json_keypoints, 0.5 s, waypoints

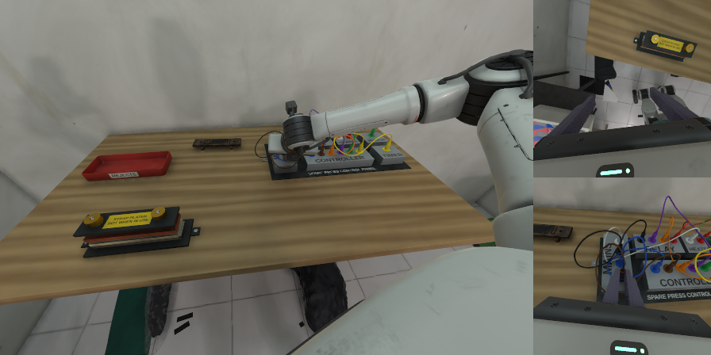R 584 -364 66, 61 -36 -70, -52 -85 -1, 12. L 410 326 287, 0 0 -100, 0 -100 0, 128. Base. Head -29 42. Camera 143 -40 439, 66 -36 -66, -48 -88 0
{"right": {"points": [510.7, -320.5, 150.0, 592.3, -350.5, 65.8, 575.9, -377.4, 65.4]}, "left": {"points": [410.4, 325.7, 406.7, 410.5, 251.7, 286.8, 410.4, 399.7, 286.7]}, "base": [0.0, 0.0, 0.000], "head": [-0.498, 0.726]}

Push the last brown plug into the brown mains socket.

{"right": {"points": [510.3, -323.8, 132.7, 586.8, -358.0, 46.2, 576.4, -375.0, 46.1]}, "left": {"points": [410.6, 325.6, 406.6, 410.7, 251.6, 286.6, 410.6, 399.6, 286.6]}}
